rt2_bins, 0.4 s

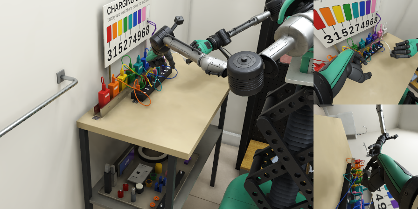R 477 13 119, 70 44 -57, -18 87 45, 5, tips 17 33 107, 18 59 108, 7 45 62, -10 43 56, -22 42 51. L 491 178 173, -31 -49 -81, -90 42 9, 15, tips 15 -26 124, 15 -67 125, 6 -44 74, -10 -40 66, -22 -39 60. Base. Camera 28 1398 744, 33 -80 -50, -92 -40 4

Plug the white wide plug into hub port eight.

0 131 128 131 125 89 174 255 128 128 128 128 128 128 128 128 128 128 128 128 128 128 128 138 90 131 137 126 126 214 128 128 128 128 128 128 128 128 128 128 128 128 128 128 128 128 128 128
